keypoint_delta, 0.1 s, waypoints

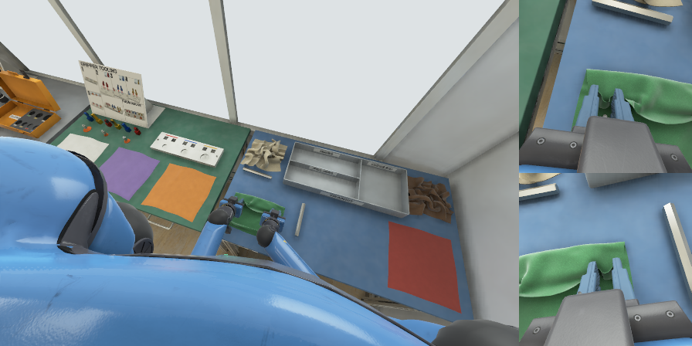R 74 866 302, 21 74 63, 95 0 -32, 22. L -99 865 361, 21 74 64, 95 0 -32, 22. Base. Camera 896, 0 86 51, 100 0 0

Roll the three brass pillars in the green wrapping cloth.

R500499494500501500500500500 L496499496501501499501501499 B500500500
